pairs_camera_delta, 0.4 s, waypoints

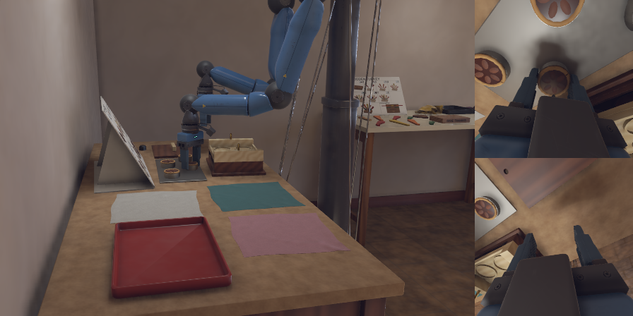R -137 -155 1952, -1 97 24, 17 -24 96, 66. L -173 23 1686, -1 97 24, 59 -19 78, 52. Base. Camera 460, 1 -97 -24

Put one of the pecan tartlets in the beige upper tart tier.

R: position x=+0 y=+0 z=+0 | L: position x=+11 y=-82 z=-17 rotation rx=+0.0 ry=+0.0 rz=-0.1 grip=-2 | base forward=+0 left=+0 turn_left=+0.0
